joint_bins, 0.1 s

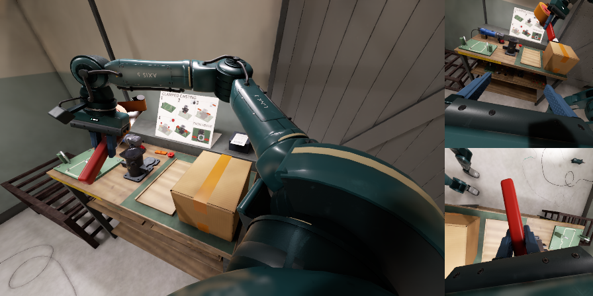R joints 112 36 -101 84 -70 77 -84, 546 -142 357, 15 24 -96, 74 62 27, 22. L joints 79 72 -75 79 -33 68 -75, 525 324 353, 30 -85 -42, -95 -32 -2, 110. Torso joints 503. Base. Head -53 35. Camera 82 -71 607, 49 -65 -58, -80 -60 0

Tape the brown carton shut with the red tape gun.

128 129 128 129 128 128 128 0 128 128 128 129 128 128 128 255 128 140 132 128 128 128
